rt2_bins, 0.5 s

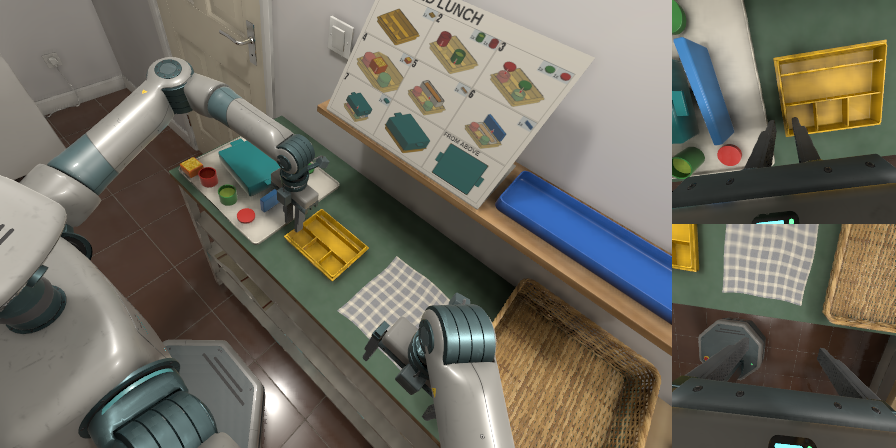R 391 -427 189, 0 0 -100, 0 -100 0, 128. L 558 35 56, 0 0 -100, 0 -100 0, 30. Base. Camera 171 -380 825, 49 34 -80, 68 -72 11

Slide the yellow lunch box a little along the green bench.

0 128 128 128 128 128 128 0 128 128 115 129 128 128 195 128 128 128
